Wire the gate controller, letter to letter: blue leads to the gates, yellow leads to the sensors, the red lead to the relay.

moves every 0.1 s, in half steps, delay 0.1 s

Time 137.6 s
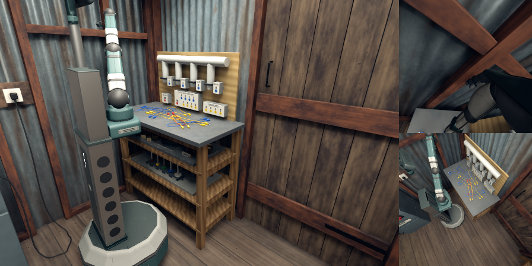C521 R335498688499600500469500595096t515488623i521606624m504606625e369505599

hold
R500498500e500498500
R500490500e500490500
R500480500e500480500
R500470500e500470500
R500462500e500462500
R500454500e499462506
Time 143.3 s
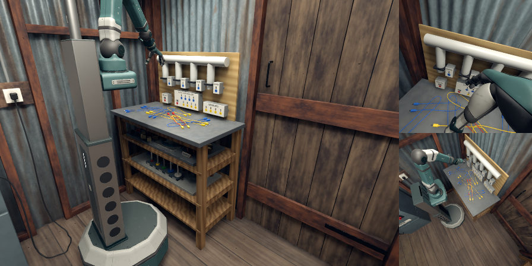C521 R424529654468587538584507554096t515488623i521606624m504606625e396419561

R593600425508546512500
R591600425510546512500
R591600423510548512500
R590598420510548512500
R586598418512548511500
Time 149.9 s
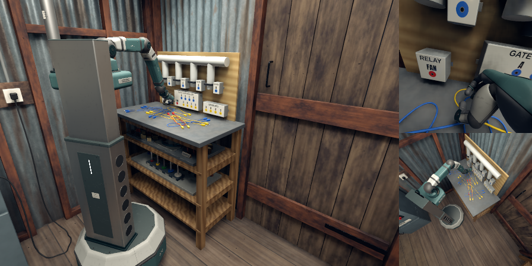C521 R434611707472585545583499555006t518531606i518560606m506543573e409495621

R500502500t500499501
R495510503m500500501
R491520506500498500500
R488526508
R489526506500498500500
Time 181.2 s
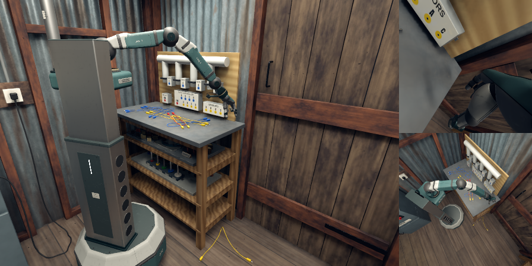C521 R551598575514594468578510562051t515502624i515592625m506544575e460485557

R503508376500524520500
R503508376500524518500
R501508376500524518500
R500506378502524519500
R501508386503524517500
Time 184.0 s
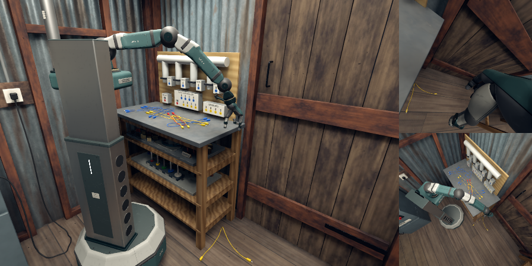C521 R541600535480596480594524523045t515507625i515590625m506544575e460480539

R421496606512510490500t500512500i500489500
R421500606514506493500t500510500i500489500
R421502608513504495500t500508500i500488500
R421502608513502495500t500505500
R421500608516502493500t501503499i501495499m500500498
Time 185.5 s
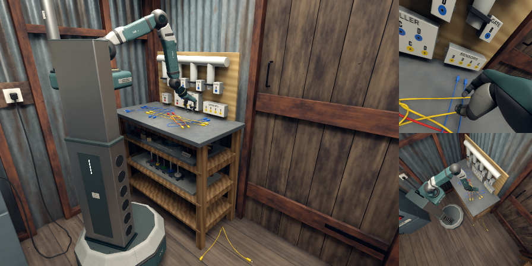C521 R480599619493597524596500527012t515528624i516566625m506543574e440463586

R421504608520492504500
R421510606522494504500
R426518603521494506500
R432530594519494508500
R441536580517496508500
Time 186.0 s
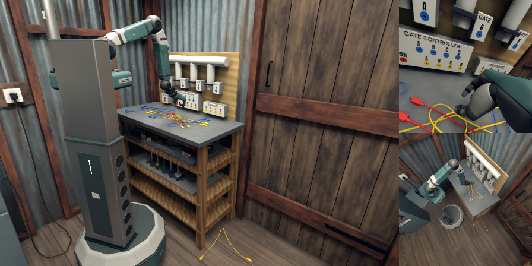C521 R460602646487591540594499533013t515527624i516567626m506543574e429470602

R458532557513498505500
R472522537509498504500
R486510518
R495504505502500500500
hold
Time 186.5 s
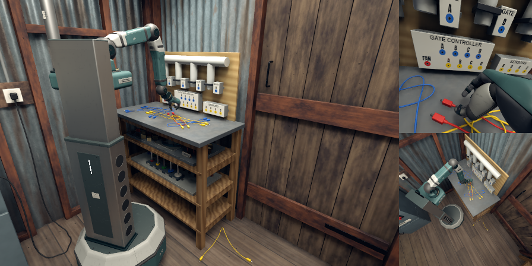C521 R452608657483587547594500534013t515527624i516567626m506543574e426477608

hold
R495508513500498500500
R491520525500496500500
R488534536498494500500
R488542538498492500500
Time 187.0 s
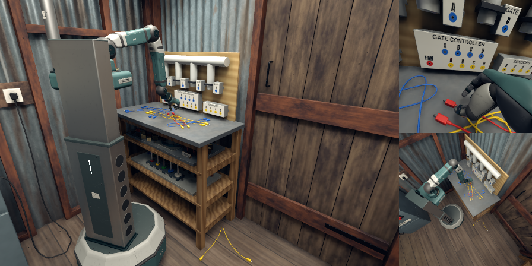C521 R451610661482586547593500536013t515527624i516567626m506543574e425481610

R490536527
R496524511
R500512502
R500504500500500500500
hold
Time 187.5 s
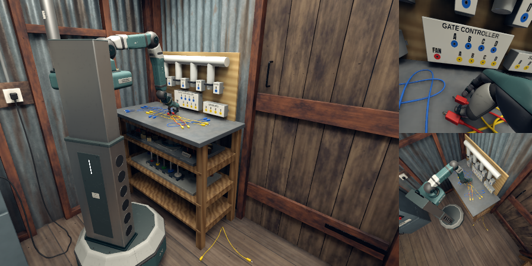C521 R449617666480587546592500539013t515527624i516567626m506543574e424487612

hold
Rt500505500i500494500
hold
Ri500493499
Rt500504500i501493499
Rt500504500
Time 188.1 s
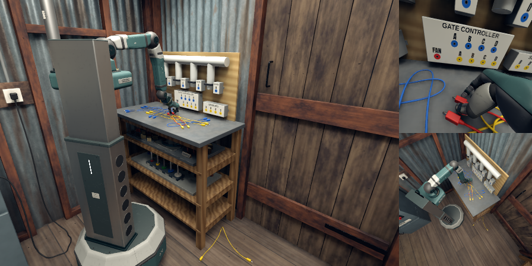C521 R449617666480587546592500539005t515532624i516560625m506543574e424487612

Rt500501500i500499500
Rt500503499i500497499m500500499
Rm500500497
R500500500502500500500t500504499i500496499
R500500498510508502500m500500497
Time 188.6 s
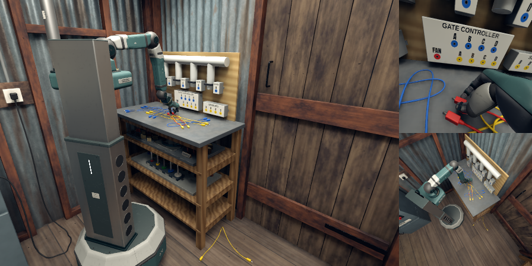C521 R449617666480587546592500539003t515533624i516558625m506544572e424487612

R503502496521516506500m500500497
R503506495537526510500
R504508493550530514500
R504508493547526512500
R503506495535518509500
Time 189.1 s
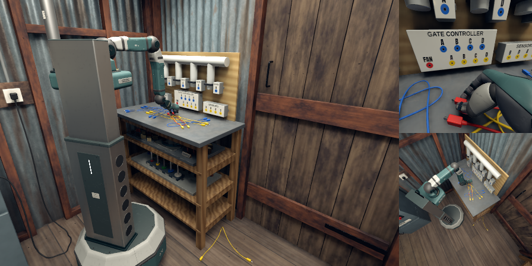C521 R450618666485568572598499521003t515533624i516558625m507544569e425498613

R500504498520508504500
hold
R500500500
hold
Rt501506498i501494498
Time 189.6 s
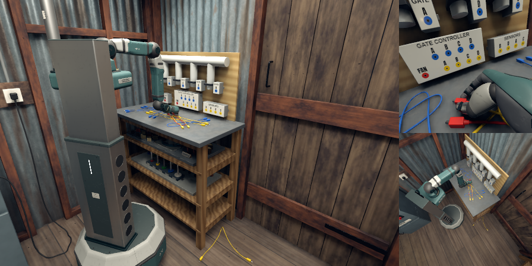C521 R450618666488559580599500516003t515533624i516558625m507544569e426502613

Rt501512497i502488496m500500499
Rt502518494i503482493m500500497
Rt502519493i503481492
Rt502519493m500500497
Rm500500497
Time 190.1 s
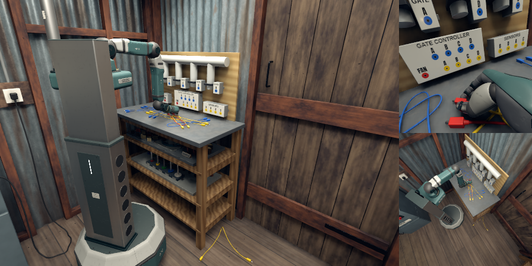C521 R450618666488559580599500516001t515535624i516557625m507544566e426502613

R500498500
R500490500502502502500m500501498
R500478500501502504500
R499456504502504509500
R498436510505506513500
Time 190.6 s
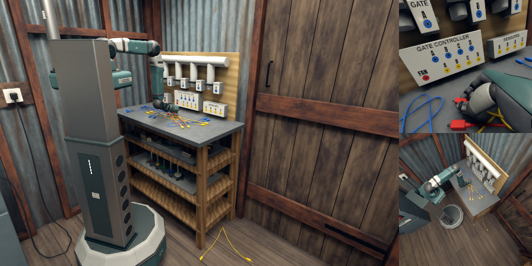C521 R450613666487557581599503514001t515535624i516557625m507545563e425497613

R494418521508508522500
R489410533509510528500
R488420538510516539500
R487440536513522548500
R488466528515530554500
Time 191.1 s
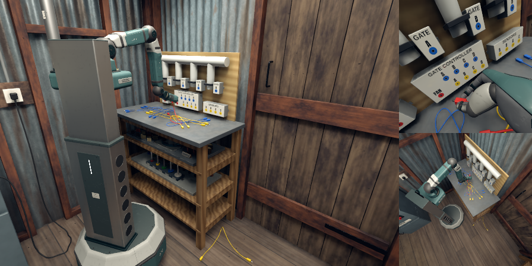C521 R447592674483545588595532503001t515535624i516557625m507545563e420476611

R492486521517536559500
R492498517514538560500
R492502517512540560500
R490506518511542557500
R489514522510540553500
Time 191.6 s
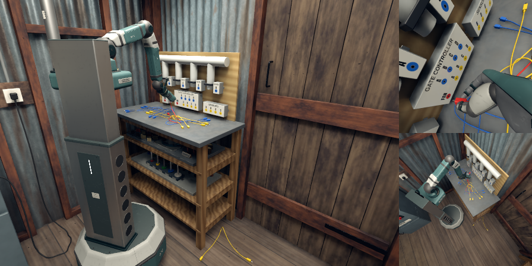C521 R446591679497527596562576481001t515535624i516557625m507545563e415472612

R487532532507534546500
R485550542505528538500
R492560551503520527500
R501558553501512516500
R511544547500506508500
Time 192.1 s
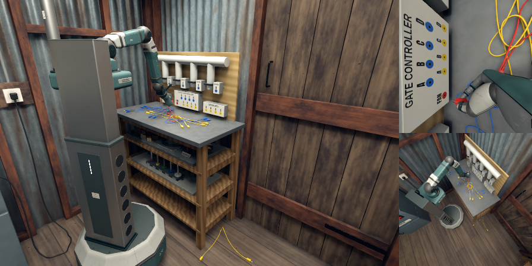C521 R444603691511525596531591473001t515535624i516557625m507545563e412483618

R519524537
R520510524500502500500
R515504515
hold
hold
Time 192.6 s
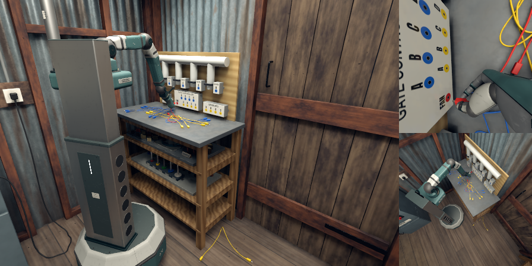C521 R447607697512525596529592473001t515535624i516557625m507545563e413489619

hold
R505500503499504504500
R511500506496508507500
R513502507496508509500
R511502506496508507500
hold
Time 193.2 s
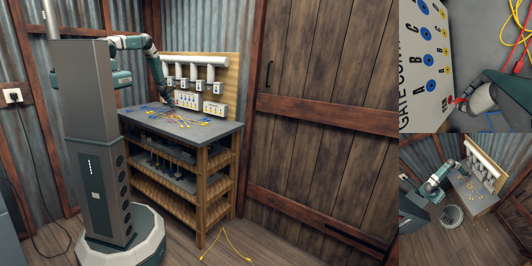C521 R450607698516527595523592470001t515535624i516557625m507545563e413490619

hold
R504498503
R507498506
R507500506
R505500505
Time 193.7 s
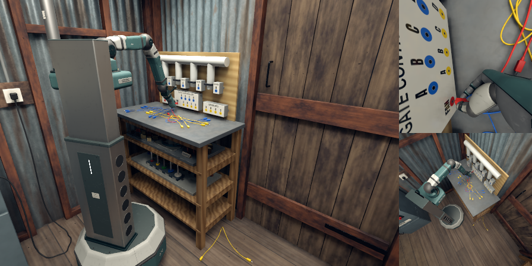C521 R451607699517528595522592469001t515535624i516557625m507545563e413490618

hold
hold
R503500505t503522491i504478490
R506498509t504528488i505472486
R512494521t505529487i506471485
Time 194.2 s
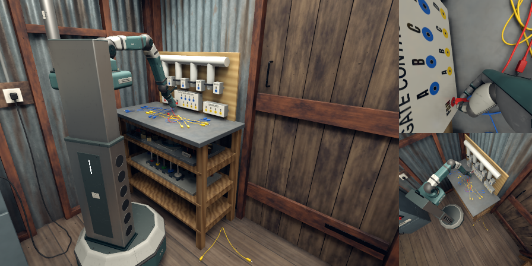C521 R451607699517528594522592469000t514535624i517557625m507545563e414491618

R517492528500500500500
R515492526
Ri506470485
hold
hold
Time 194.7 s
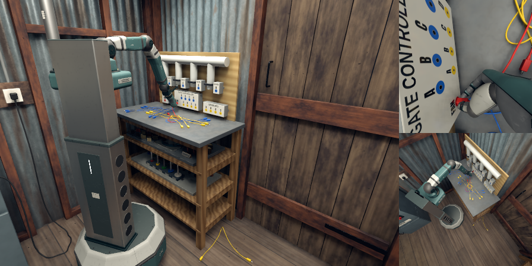C521 R453607701517529594521592468000t512537623i516557625m507545563e414492618

R506498511t506525490i505473487m500500501
R503498507500500500500t505511496i503487494m500499505
R503500505t504495500i500504499m500499509
R502500502t503489501i499510500m500499506
R500496492t503488501i498511500
R494494478m499500502
R490488457500500498500t500497500i499503500
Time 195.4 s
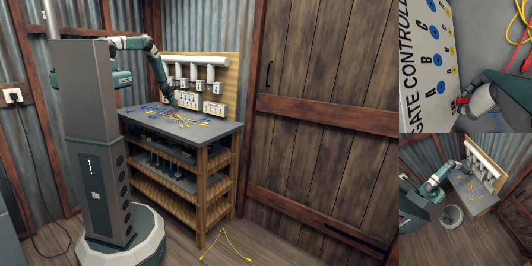C521 R453606700517529594521592467015t516526624i515568625m507544571e414490618

R486482440499496496500m500500502
R476478419496488489500t499501500i500499500m500500502
R470478406493480482500
R469480410491470474500
R476482426488462467500
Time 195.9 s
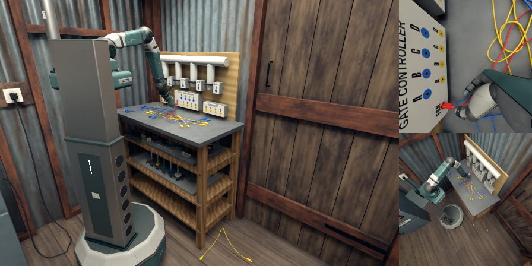C521 R447601681510531594534588467016t515525624i515569625m506543574e415476614

R488488451488456461500
R499494473486454458500
R506496489483452456500
R507496493481452453500
R507496495481452453500
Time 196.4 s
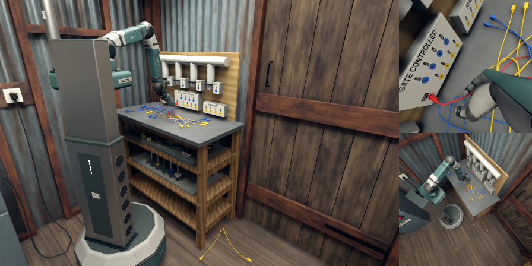C521 R444599671486545588575563480016t515525624i515569625m506543574e418474611

R507496497481452453500
R507496497479452453500
R505498495479452451500
R501506484479454453500
R496514469480460457500
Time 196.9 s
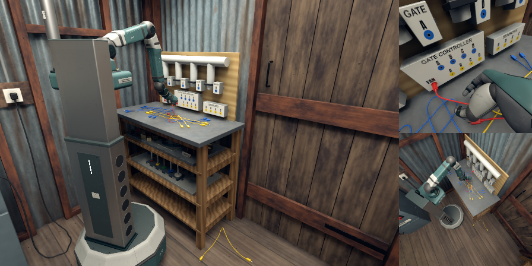C521 R446599669475568569596524511016t515525624i515569625m506543574e420473610

R492526451483468464500
R486534440488476471500
R486532448492486480500
R489524463494492489500
R494512480
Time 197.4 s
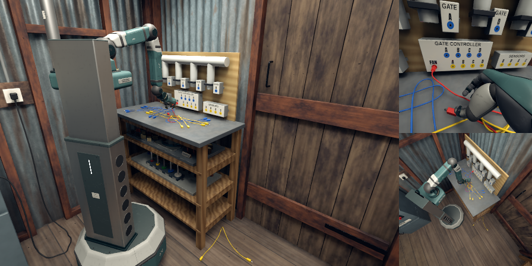C521 R444607656481582555595501532016t515525624i515569625m506543574e424478610

hold
R500500500
hold
R500502502
R496508511498496500500
R491518523498494500500
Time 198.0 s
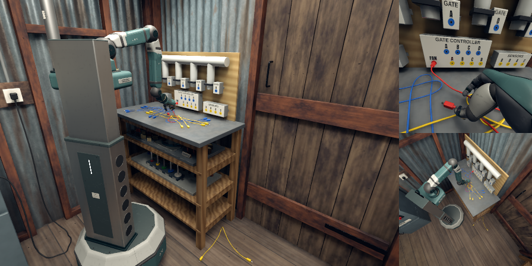C521 R443609655481583553594500533016t515525624i515569625m506543574e423479610

R487532532498492500500
R487542534496492499500
R491536525498494500500
R496524511
hold
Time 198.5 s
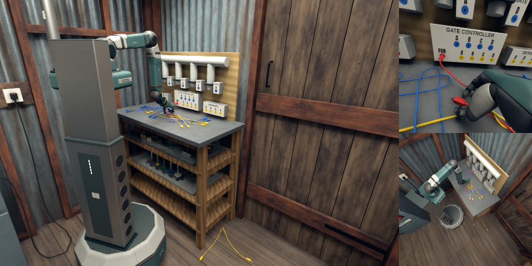C521 R440617662479584551592500538016t515525624i515569625m506543574e421487614

R500504500
R500500500
hold
Rt500504500i500496500
hold
Ri500496500
Rt500503500i500496500
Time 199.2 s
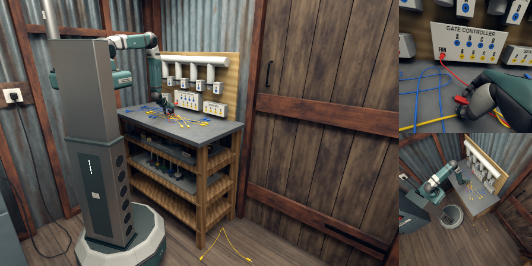C521 R440617662479584551592500538011t515528624i515566625m506543574e421488614

Rt500503500i500496500
Ri500496500
Rt500503500i500496500
Rt500503500i501495500
Rt500503500i501495500
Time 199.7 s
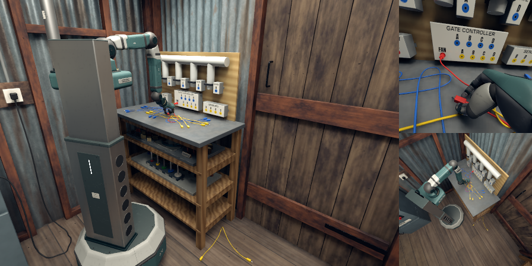C521 R440617662479584551592500538004t515532624i516560625m506543574e421488614

Rt500503500i500499500
Ri500496499
Rt500504499i500495498m500500497
hold
R500502498508506502500i501495499m500500497
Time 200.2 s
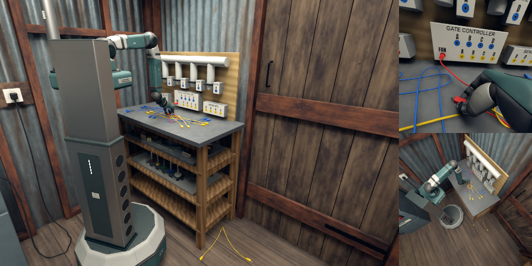C521 R440617662479584551592500538002t515533624i516558625m506544572e421488614

R503502496519512506500m500500497
R503506495533520509500
R503508495542524513500
R503506495540522512500
R503504496529514508500
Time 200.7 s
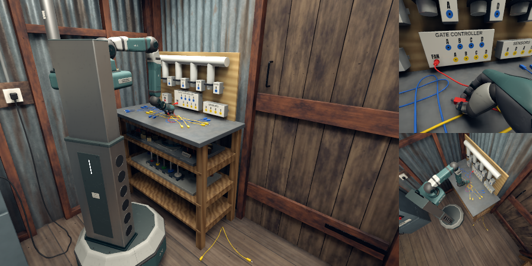C521 R441618661482567572597500524002t515533624i516558626m506544569e423498614

R502504498516508503500
R500502498
hold
R500500500500500500500
Rt501506499i501493498
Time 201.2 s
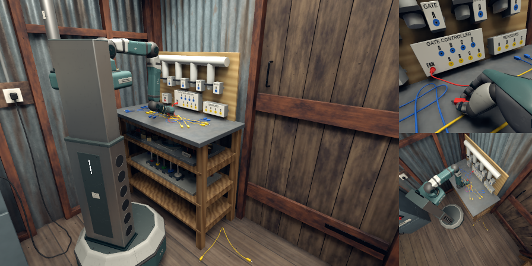C521 R441618661484559579598500519002t515533624i516558626m506544569e423501614

Rt501512497i502488496m500500499
Rt502519493i503481492m500500497
Rt502521493i503480492
Rm500500497
Rt502520493m500500497
